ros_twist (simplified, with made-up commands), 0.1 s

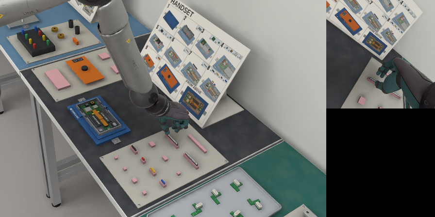R 596 -196 54, 5 0 -100, 100 -1 5, 15, tips 15 32 124, 23 62 126, 6 61 125, -10 40 66, -22 39 60. Base. Camera -64 -952 979, 48 59 -64, 81 -58 7

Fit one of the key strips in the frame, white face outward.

twist: {linear: {x: 0.001, y: 0.001, z: -0.061}, angular: {x: 0.00, y: 0.00, z: 0.00}}
gripper: {position: 0.015}
thumb: {thumb_x: 0.000, thumb_y: 0.000, thumb_z: 0.000}
index: {index_x: 0.000, index_y: 0.000, index_z: 0.000}
middle: {middle_x: 0.000, middle_y: 0.000, middle_z: 0.000}
ring: {ring_x: 0.000, ring_y: 0.000, ring_z: 0.000}
little: {little_x: 0.000, little_y: 0.000, little_z: 0.000}
cmd_vel: {linear: {x: 0.000, y: 0.000}, angular: {z: 0.00}}
